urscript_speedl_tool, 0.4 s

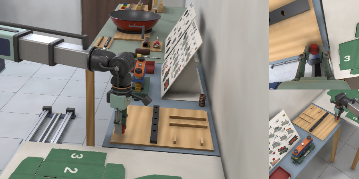R -24 638 1160, 0 100 0, -34 0 -94, 28. Camera 1487, 2 39 92, 100 -4 0

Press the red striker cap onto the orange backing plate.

speedl(in_tool([-0.032, -0.170, -0.133, 0.00, 0.00, 0.00]), a=5)
rq_move(207)
